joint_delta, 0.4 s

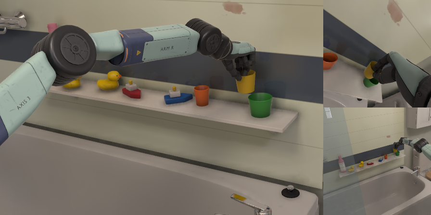R joints 37 72 -27 29 40 26 -17, 691 -615 126, 25 -24 -94, 69 -64 35, 0, tips 15 39 124, 23 52 125, 7 54 125, -10 42 56, -22 41 51. Camera -672 -415 612, 92 2 -38, -2 -100 -9

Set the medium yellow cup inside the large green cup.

R546559470384484547560500t501510497i499495498m500496498r499501499l500501500
